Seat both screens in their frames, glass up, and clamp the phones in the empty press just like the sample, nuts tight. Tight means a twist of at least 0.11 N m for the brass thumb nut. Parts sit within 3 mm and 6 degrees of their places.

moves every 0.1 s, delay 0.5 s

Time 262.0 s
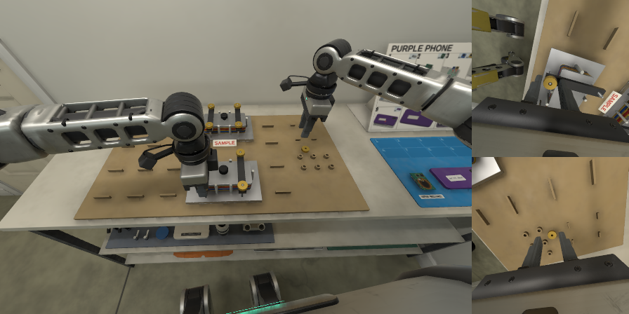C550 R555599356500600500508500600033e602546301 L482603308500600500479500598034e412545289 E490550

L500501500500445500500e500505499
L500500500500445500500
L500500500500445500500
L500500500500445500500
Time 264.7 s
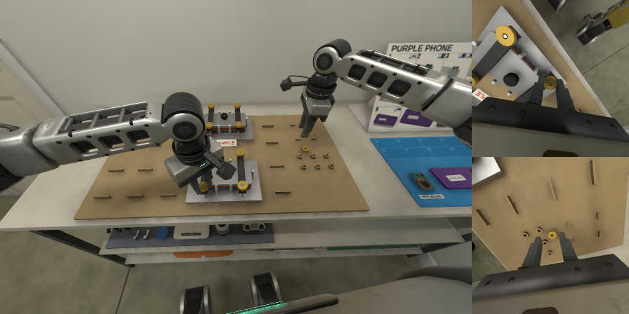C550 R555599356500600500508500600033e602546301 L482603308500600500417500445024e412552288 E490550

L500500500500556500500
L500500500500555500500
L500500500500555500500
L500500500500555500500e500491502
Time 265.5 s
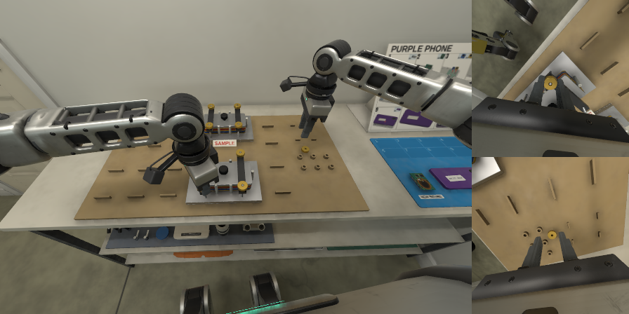C550 R555599356500600500508500600033e602546301 L482604308500600500455500589024e412546289 E490550

L500500500500555500500e500492501
L500500500500555500500
L500500500500555500500
L500500500500555500500
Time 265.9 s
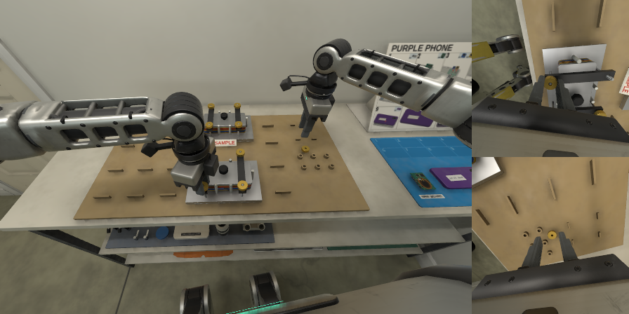C550 R555599356500600500508500600033e602546301 L482603308500600500537500593024e412543289 E490550

L500500500500556500500
L500500500500556500500
L500500500500555500500e501494501
L500500500500551500500
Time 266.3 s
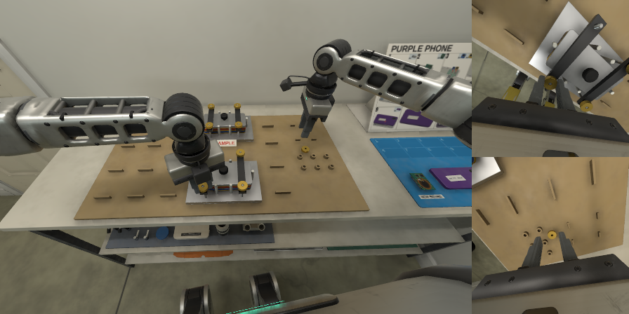C550 R555599356500600500508500600033e602546301 L482604308500600500594500534024e412541290 E490550

L500500500500532500500
L500500500500511500500
hold
hold
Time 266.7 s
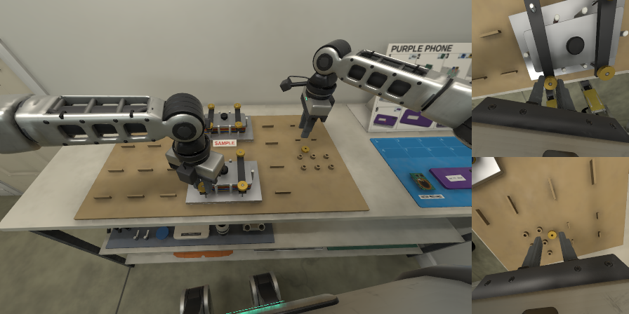C550 R555599356500600500508500600033e602546301 L482604308500600500587500452024e412540290 E490550

L500500500500500500515
L500500500500500500510
hold
hold
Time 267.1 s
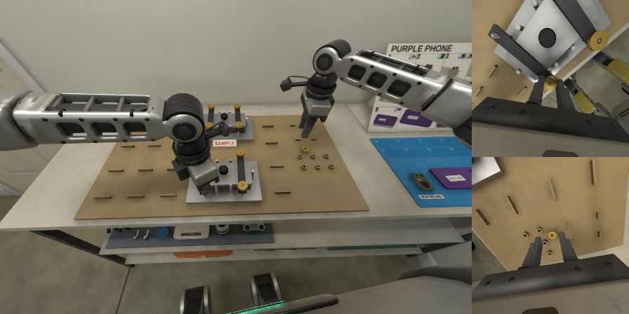C550 R555599356500600500508500600033e602546301 L482604308500600500554500416024e413538290 E490550

hold
hold
R504504500 L500493500
R508510499 L499484500500499500500
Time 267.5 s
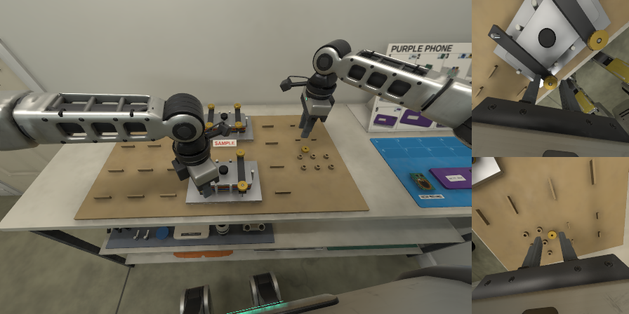C550 R555599356500600500508500600033e602546301 L482604308500600500554500416034e413538290 E490550

R514519498 L494476500500494500500
R518527497 L486473499500486500500
R514532498 L477482499500472500500e480488488
R507531500 L469493498500461500500e474494483
R502525500 L464499497500457500500e472497479
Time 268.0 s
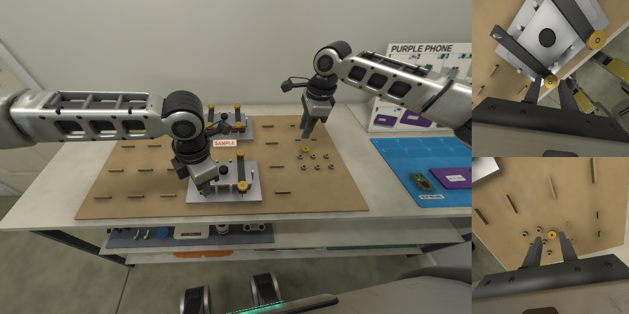C550 R557600356500600500508500600033e602546301 L482601308500600500554500416034e413538290 E490550

R500517500 L463500497500456500500
R500509500 L463500498500455500500
R500504500 L463500498500455500500
L463501497499455500500
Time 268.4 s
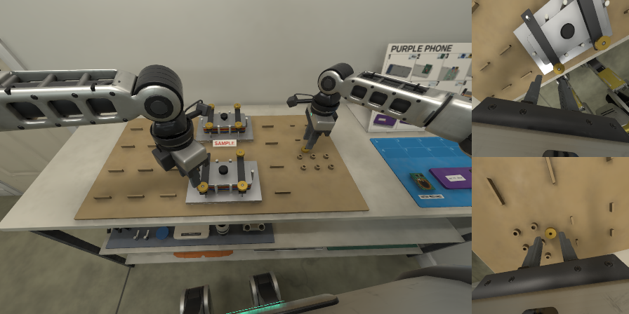C550 R563613355500600500508500600033e605550297 L474593308500600500578500437034e407532287 E490550

R500501500500500500467 L463500497499456500500
L463500498500456501500e480498472
L463500498500456501500e483497473
L464500498500455500500e485500473
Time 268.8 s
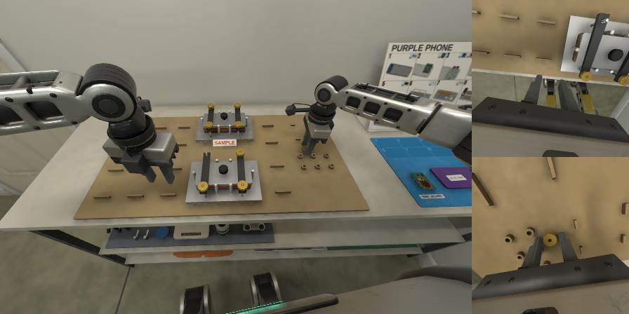C550 R563618355500600500508500600033e604552297 L457592307500600501600500500034e394531276 E490550

L464501497500456500500e486502472
L464500497500458500500e489501474
L467500498500461500500e491500476
L476500499500470500500e494499483
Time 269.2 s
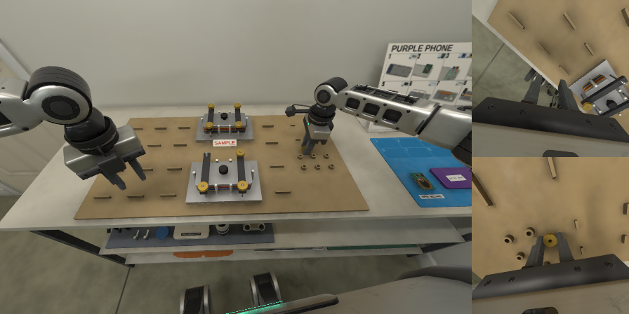C550 R563619355500600500508500600025e604553297 L441592306500600500577500564034e384532264 E490550

L485500499500481500500
L493500500500491501500
L498500500
R500500500
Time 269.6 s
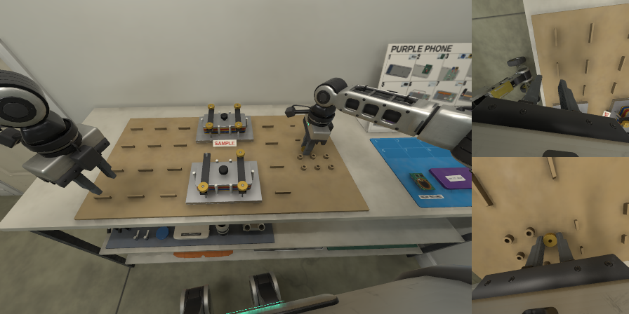C550 R563620355500600500508500600025e604553297 L425593304500600501522499598034e378533251 E490550

hold
R500499500
R500493500
R500484500
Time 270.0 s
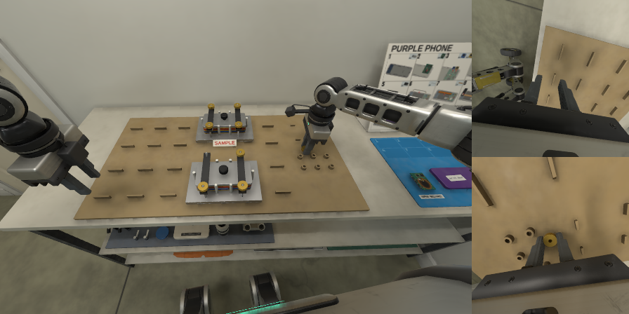C550 R563619355500600500508500600025e604553297 L419592304500600501497499600034e376532246 E490550

R500470500
R499459500500499500500
R491457498500493500500
R482464496499485500500
R468478493499472500500e488492512
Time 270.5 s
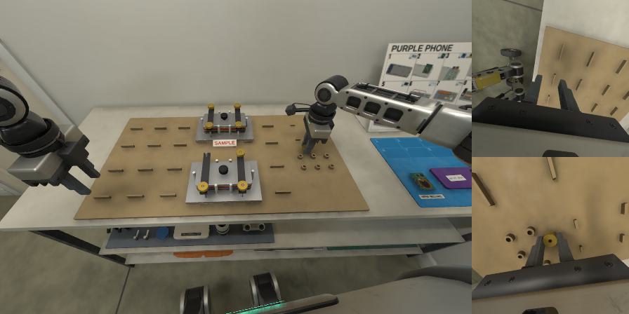C550 R563618355500600500508500600025e604552297 L419592304500600501497499600034e376532246 E490550

R456492490500461500500e482497515
R451498489500457500500e478500516
R451499489500457500500e475500517
R451499489500457500500
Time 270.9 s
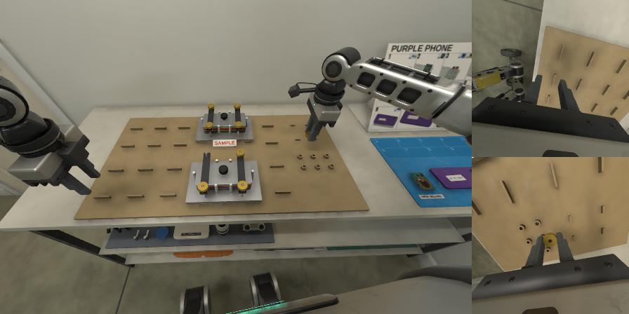C550 R560600354500600500500500600025e606547297 L419592304500600501497499600034e376532246 E490550

R450500488500457501500
R450499489500457501500
R451499489500457500500
R451499488500456500500
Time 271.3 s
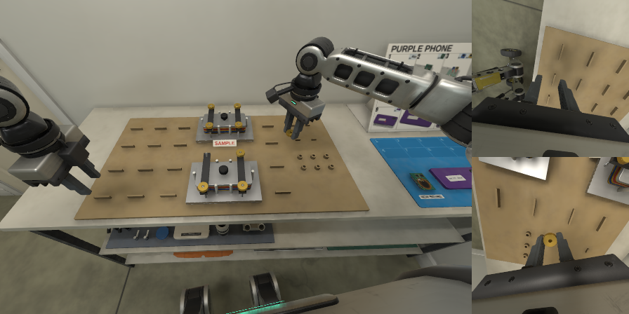C550 R541596350500600500445501583025e598546304 L419592304500600501497499600034e376532246 E490550

R451499488500456501500
R451499489500457501500
R451499489501457501500e459494507
R453499489501459500500
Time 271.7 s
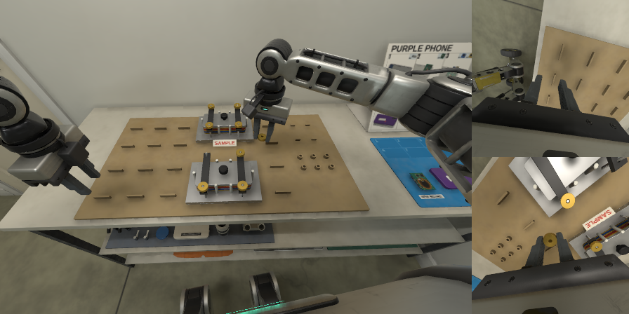C550 R519596345500600500405500531025e585546311 L419592304499600501497499600034e376532246 E490550

R458500490500463500500
R471504493500474501500
R485508497500486501500
R495508499500494500500
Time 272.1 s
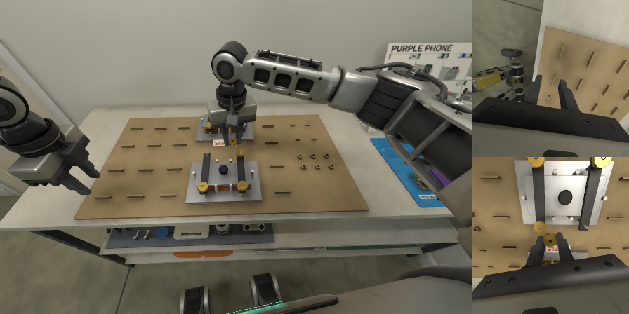C550 R497596340500600499406500465025e567546316 L419592304499600501497499600034e376532246 E490550

R498506499
hold
hold
hold
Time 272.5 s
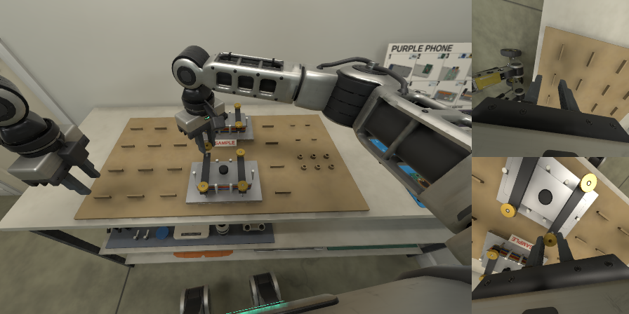C550 R482597336500600500432500426025e552544317 L419592304500600501497499600034e376532246 E490550

hold
hold
hold
hold
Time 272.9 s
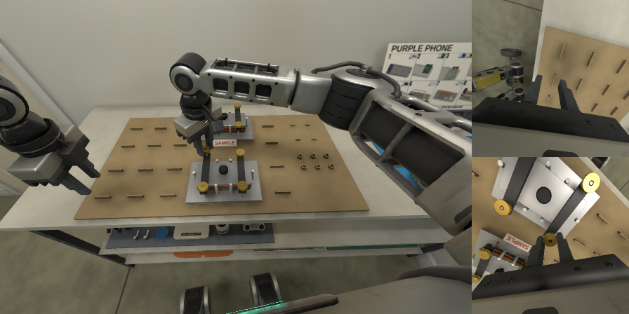C550 R481599336500600500435500424025e550545316 L419592304500600501497499600034e376532246 E490550

R500500501
hold
R499502501
R499504501
R500505500
R500505500
R501506500
R500506500
R500505500
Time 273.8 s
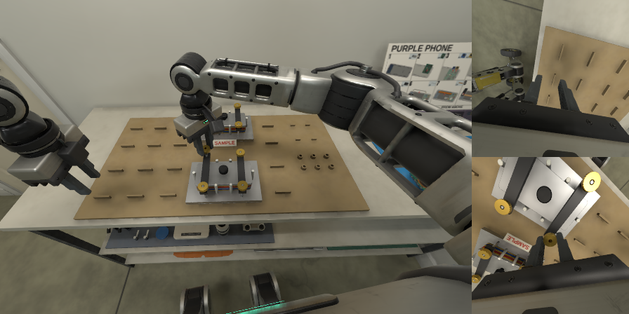C550 R481599336500600500435500424025e550545316 L419592304500600501497499600034e376532246 E490550

R500505500
R500504500
hold
hold
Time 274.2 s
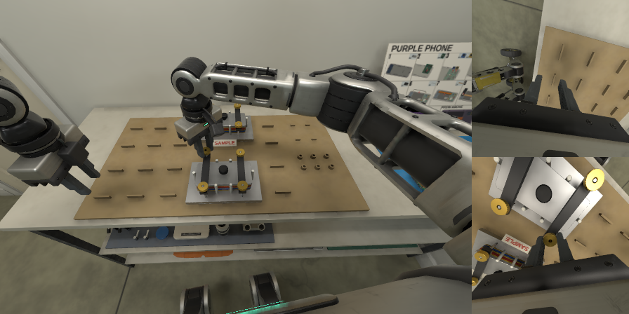C550 R481601336500600500435500424025e550547316 L419592304500600501497499600034e376532246 E490550

R500503500500523500500
R500503499500546500500
R500503499500554500500e501504499
R500503499500555500500
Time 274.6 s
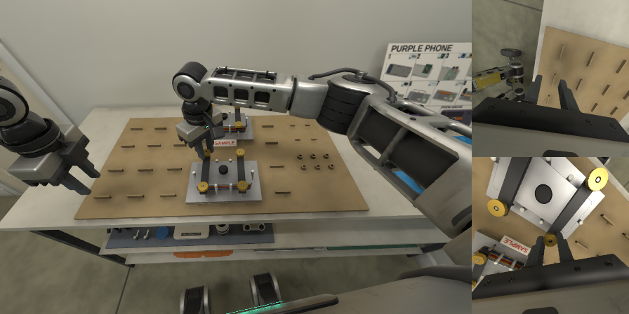C550 R481603336500600500435500424025e549548316 L419592304500600501497499600034e376532247 E490550

R500503499500556500500
R500503499500556500500
R500503499500555500500
R500503499500555500500
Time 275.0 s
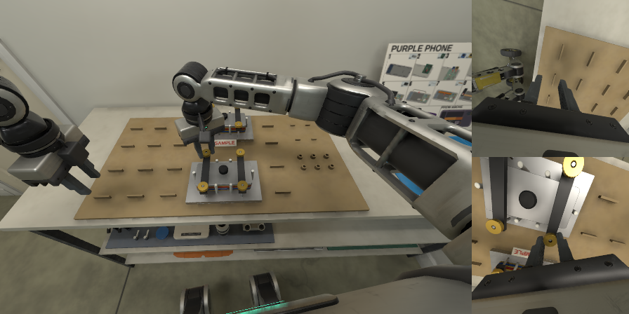C550 R481603336500600500413500450025e549549316 L419592304500600501497499600034e376532246 E490550

R500503499500556500500e500504499
R500503499500556500500
R499503499500555500500
R499503499500555500500
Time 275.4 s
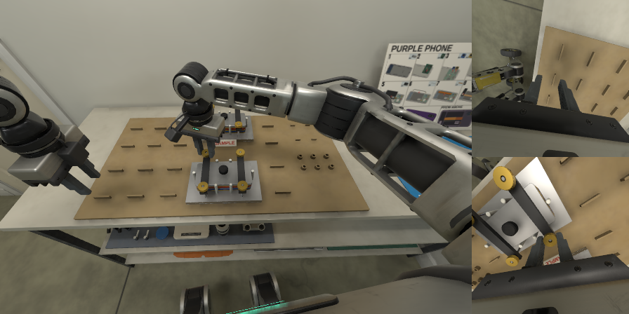C550 R481603336500600500409500541025e550551315 L419592304500600501497499600034e376532246 E490550

R499503500500556500500
R499503500500556500500
R499503500500556501500
R499503500500555500500
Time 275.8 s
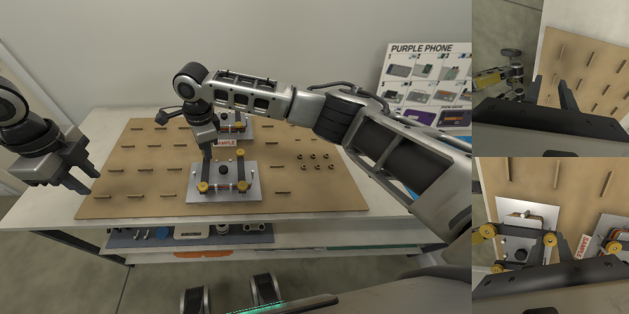C550 R481603336500600500470500595025e549553315 L419592304500600501497499600034e376532247 E490550

R500503500500555500500e498508497
R500503500500556500500
R500503500500556500500
R500503500500556500500
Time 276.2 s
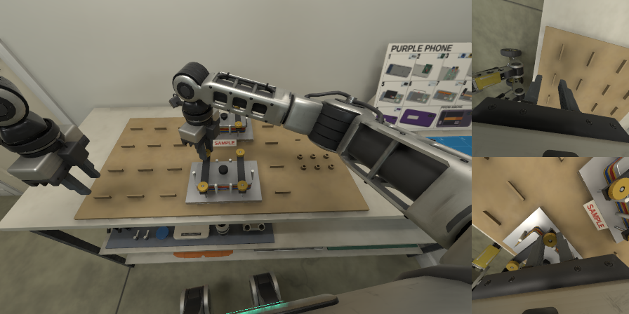C550 R481603336500600500551500586025e548557313 L419592304500600501497499600034e376532247 E490550

R500503500500556500500
R500503500500555500500e498506497
R500503500500555500500e501500500
R500503500500556500500
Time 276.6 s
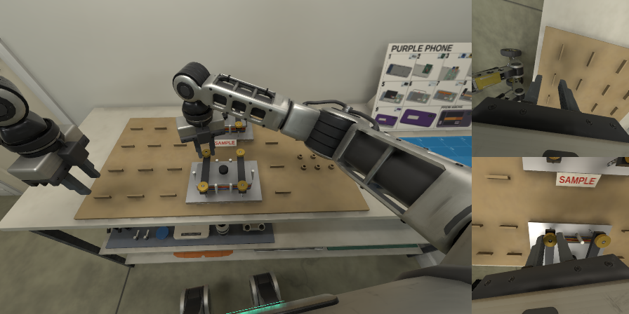C550 R481603336500600500598500520025e547560312 L419592304500600501497499600034e376532247 E490550

R500503500500556500500
R501503500500552500500
R501503500500532500500
R501503500500512500515
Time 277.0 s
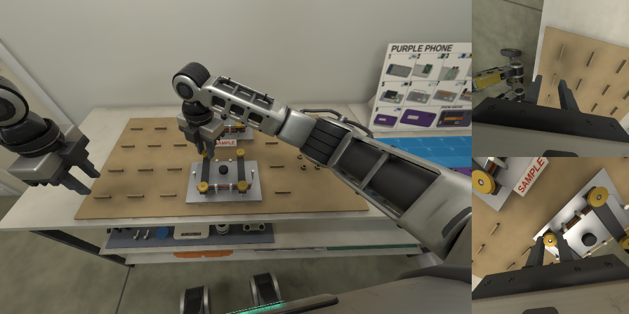C550 R481603336500600500580500440025e546564310 L419592304500600501497499600034e376532246 E490550

R501503500500503500508
R500501500500496500500e502497502
R500500500500475500500e504492505
R500499500500454500500
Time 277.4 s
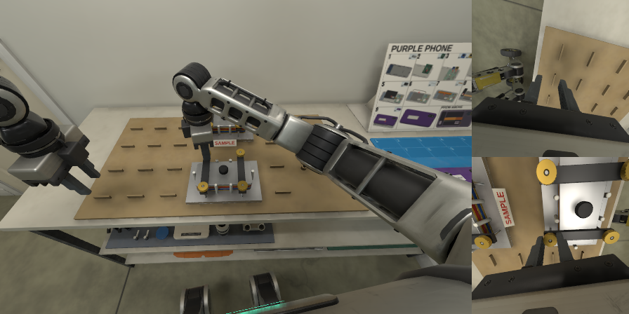C550 R481603336500600500516500401025e544567308 L419592304500600501497499600034e376532246 E490550

R500499500500445500500
R500499500500442500500
R500500500500442500500
R500500500500443500500e505487506
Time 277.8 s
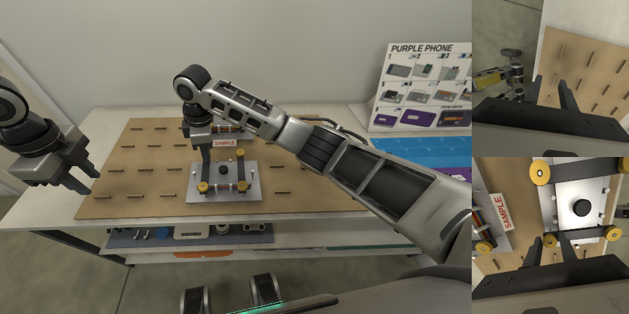C550 R481604336500600500519500402033e545568308 L419592304500600501497499600034e376532246 E490550

R500499500500443500500
R500499500500442500500
R500500500500442500500
R500500500500442500500
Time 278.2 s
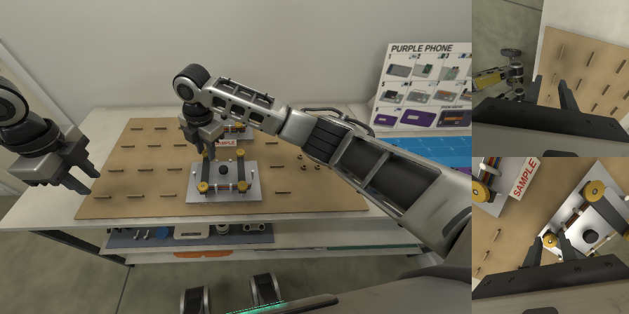C550 R481604336500600500586500449033e546563310 L419592304500600501497499600034e376532246 E490550

R500499500500442500500
R500499500500443500500
R500500500500443500500
R500499500500442500500e501488504
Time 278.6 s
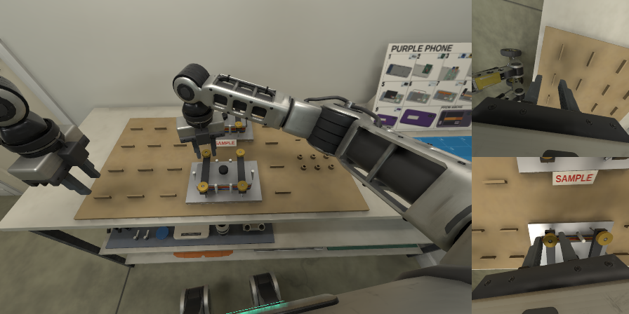C550 R481604336500600500594500534033e548559313 L419592304500600501497499600034e376532246 E490550

R500499500500442500500
R500499501500443500500
R500500500500443500500
R500500500500442500500
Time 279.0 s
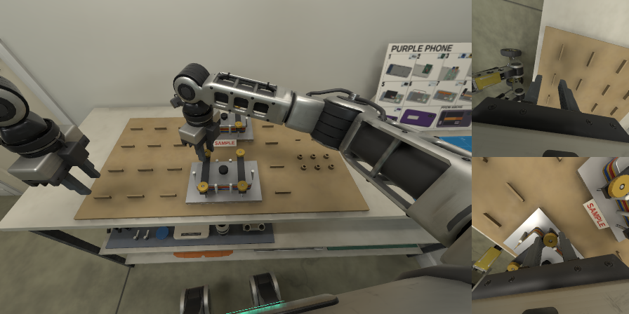C550 R481604336500600500544500590033e549556314 L419592304500600501497499600034e376532246 E490550

R500500500500442500500
R500500500500442500500
R500499500500442500500
R500499500500443500500e501491502
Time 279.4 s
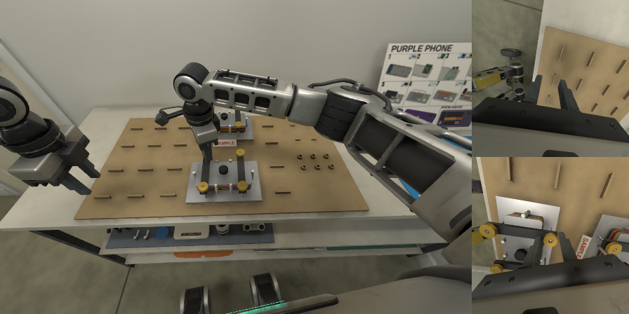C550 R481603336500600500449500586033e550552315 L419592304500600501497499600034e376532246 E490550

R500500500500443500500
R500499500500446500500
R500499500500467501500
R500500500500489500485
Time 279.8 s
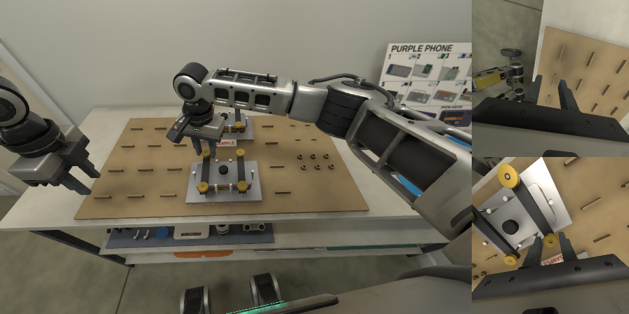C550 R481603336500600499401500515033e550550315 L419592304500600501497499600034e376532246 E490550

R500501500500498500500
hold
hold
hold
